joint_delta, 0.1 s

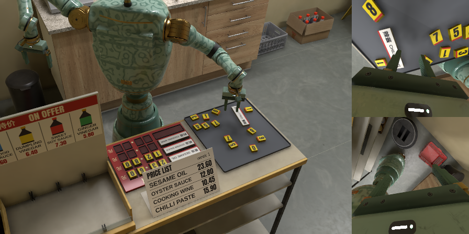R joints 22 125 -21 138 -89 77 -170, 273 -388 1100, 0 0 -100, 0 -100 0, 110. L joints -42 25 58 121 97 -126 23, 113 542 882, 0 0 -100, 9 -100 0, 48. Torso joints 369. Base. Camera 1574 554 2140, -72 -15 -68, -22 97 3

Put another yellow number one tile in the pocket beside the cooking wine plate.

R500501501500500501500500 L513464567414467518455500 B500500500
